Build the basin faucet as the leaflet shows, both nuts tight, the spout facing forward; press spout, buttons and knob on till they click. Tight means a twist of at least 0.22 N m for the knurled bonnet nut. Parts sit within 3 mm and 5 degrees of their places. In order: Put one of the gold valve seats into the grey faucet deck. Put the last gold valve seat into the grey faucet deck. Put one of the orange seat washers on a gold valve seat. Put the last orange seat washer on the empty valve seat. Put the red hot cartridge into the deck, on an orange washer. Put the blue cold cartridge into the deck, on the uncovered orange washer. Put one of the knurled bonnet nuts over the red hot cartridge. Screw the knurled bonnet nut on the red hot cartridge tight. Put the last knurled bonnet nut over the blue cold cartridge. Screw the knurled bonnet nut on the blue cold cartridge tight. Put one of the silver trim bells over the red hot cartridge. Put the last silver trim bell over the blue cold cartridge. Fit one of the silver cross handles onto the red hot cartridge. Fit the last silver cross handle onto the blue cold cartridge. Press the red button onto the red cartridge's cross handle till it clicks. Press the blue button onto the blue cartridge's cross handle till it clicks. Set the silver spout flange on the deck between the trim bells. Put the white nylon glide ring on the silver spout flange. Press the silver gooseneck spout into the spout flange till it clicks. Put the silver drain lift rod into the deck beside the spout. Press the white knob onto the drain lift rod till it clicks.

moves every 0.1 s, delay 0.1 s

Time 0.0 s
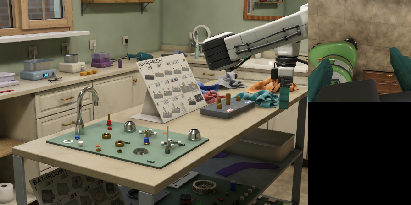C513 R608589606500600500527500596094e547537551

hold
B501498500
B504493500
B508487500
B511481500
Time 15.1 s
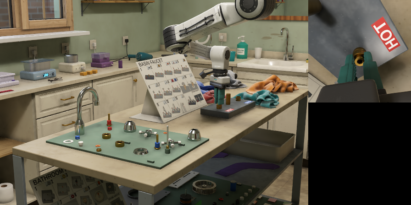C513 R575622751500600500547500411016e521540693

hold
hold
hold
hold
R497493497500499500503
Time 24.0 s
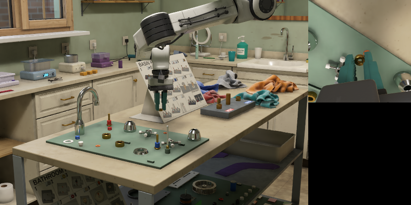C513 R508611683500600500598500519017e503526604

R536496540500510500500e490507546
R535496540500511500500e492505550
R536496540501511500500e495505550
R536496540501510499500e498505551
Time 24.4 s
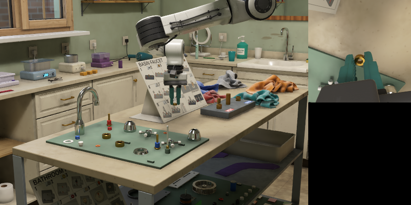C513 R523609700500600500600500503017e498529624

R536496540500510499500
R535496540500511500500
R535496540501511500500
R536497539501511500500
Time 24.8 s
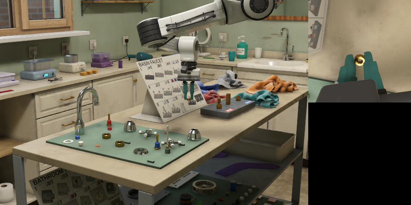C513 R538608718500600500599500487017e498531647

R536497539500511500500e515501554
R535497540500510500500e517499552
R535497541501510500500e521501550
R536498540501511500500e524501548
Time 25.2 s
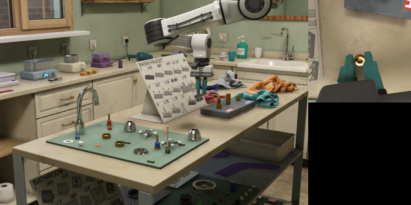C513 R554606735500600500596500471017e505532670

R536497540501511500500e526499546
R535498539500510500500e529499544
R535498539500510500500e532499542
R535499540501511500500e534497540
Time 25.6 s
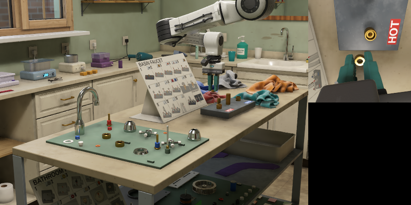C513 R569606752500600499590500456017e516532691

R536499540501511500500
R536500540501511500500
R535501540501510500500
R534503540501510500500
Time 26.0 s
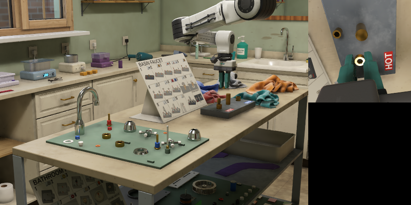C513 R585605770500600499581499442017e533532708

R534506539501510500500
R533509538501509500500e553498526
R527515531501507500500
R520519524502505500500
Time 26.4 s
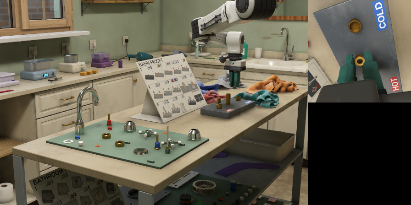C513 R600608787500600499572499431017e555532720

R511521513501503500500
R504517506501502500500
R500510502
hold
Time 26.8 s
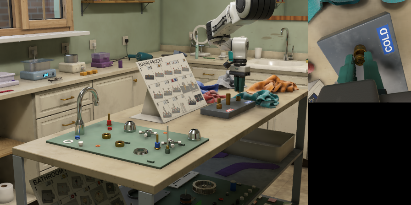C513 R606616793501600500568499427017e568535723

hold
hold
R497503498
R496506495
R497506496
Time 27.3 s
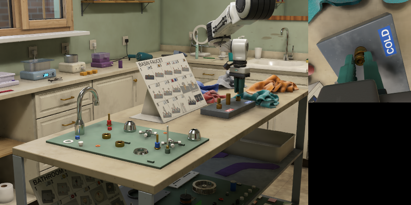C513 R606617793501600500568500427017e568536723

R499504499
R500502500
R500501500500500501500
hold
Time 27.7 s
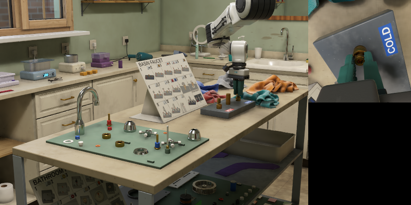C513 R605619792501600500568500427017e567537722

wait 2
R500500499
hold
R500502499
hold
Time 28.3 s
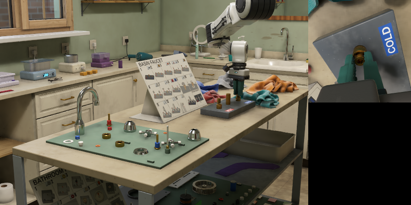C513 R605620792500600500568500426017e567537722

R501502500
hold
R500501500
R500501500
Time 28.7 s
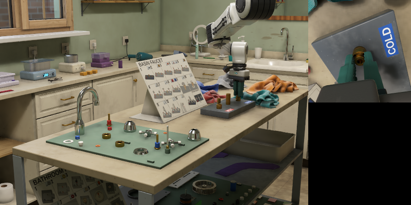C513 R605621792500600500568500427017e568538722

hold
R500501499
R500501499
hold
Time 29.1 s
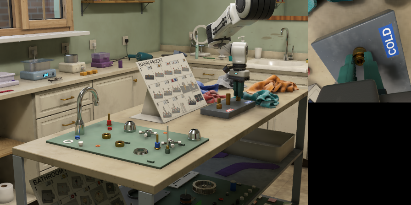C513 R605621792500600500568500426017e568538722

R500500500
hold
R500500500499500500511
hold
hold
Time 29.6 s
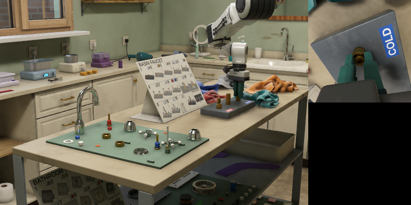C513 R605621792500600500568500427017e568538722

hold
hold
hold
hold
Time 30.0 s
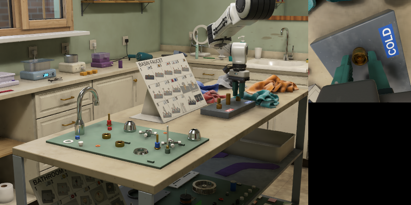C513 R605622792500600499568500427028e569538722

hold
R499491499
R497482496501499500503
R492476489
R485474480499498500500e462488492
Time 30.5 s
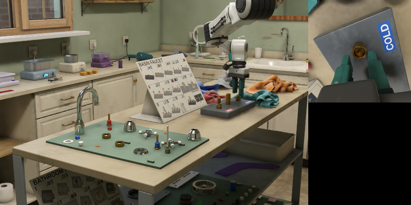C513 R604616791500600501568501427028e565536722

R477477471499497500500e453489486
R471483463500496499500e446492478
R468489459499496499500
R467493457499496500500
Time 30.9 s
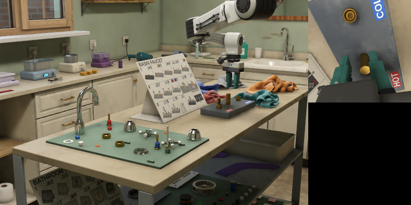C513 R593608778500600501572501430031e545532716

R468498457499495500500
R467500457499495500500e459500465
R467501457499496500500
R467502457499496500500
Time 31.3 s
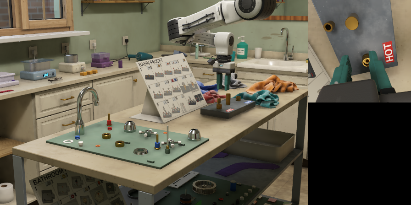C513 R579607759500600501576501435031e526532702

R467504457499496500500
R467505457499496500500e471500458
R467505458499496500500e473498456
R468505458499496500500e476498454
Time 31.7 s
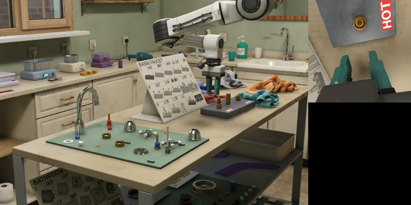C513 R565608741500600500580500440031e511533683

R468505458499496500500e478497452
R467505458500496500500e481495451
R467506459500496500500
R468506459500496500500
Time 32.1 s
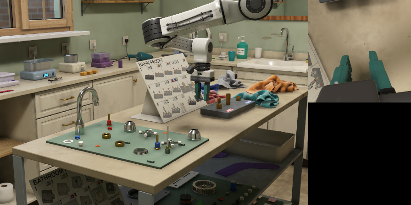C513 R550611722500600501584500445031e502532662

R468507458499496500500
R467507458499496500500
R467508459500496500500e497490449
R468508459500496500500
